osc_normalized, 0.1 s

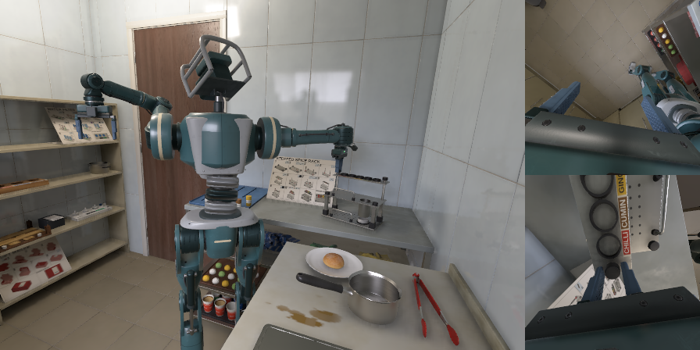R 243 -685 246, 0 0 -100, -63 77 0, 30. L 154 472 425, 0 0 -100, 0 -100 0, 110. Base. Camera -1030 91 519, 94 -25 -22, -25 -97 3

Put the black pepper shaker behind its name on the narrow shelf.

[-0.002, -0.001, 0.001, -0.001, -0.001, 0.315, 0.45, 0.000, 0.000, 0.000, 0.000, 0.000, 0.000, -1.00, 0.000, 0.000, 0.000]
